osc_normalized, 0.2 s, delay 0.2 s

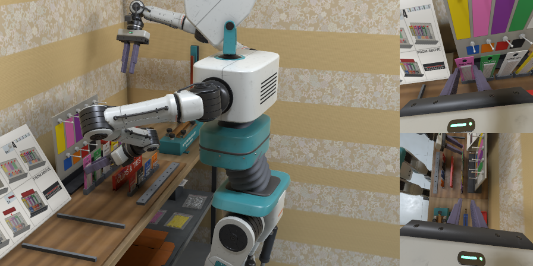R 598 -206 1166, -2 41 -91, 100 3 0, 26. L 506 191 907, 86 11 -50, 13 -99 0, 41. Base. Camera -508 1488 1623, 39 -85 -34, -91 -42 1

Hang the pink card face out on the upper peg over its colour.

[0.000, 0.000, 0.000, 0.000, 0.000, 0.000, 0.60, 0.004, -0.020, 0.257, 0.000, 0.000, 0.000, 0.39, 0.000, 0.000, 0.000]
